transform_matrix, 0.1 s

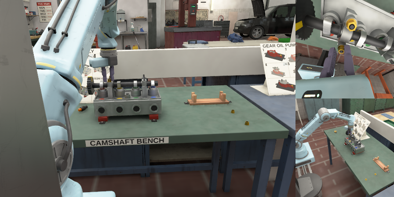R 668 -57 175, 0 0 -100, 51 -86 0, 20. Base. Camera -208 -170 395, 94 -4 -34, -5 -100 -2
matrix: 0.858 0.513 -0.003 0.668 0.513 -0.858 0.003 -0.057 -0.001 -0.004 -1.000 0.175; gripper: 0.020
base: 0.000 0.000 0.000

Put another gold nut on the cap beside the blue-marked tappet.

matrix: 0.857 0.515 -0.003 0.668 0.515 -0.857 0.003 -0.058 -0.001 -0.003 -1.000 0.187; gripper: 0.026
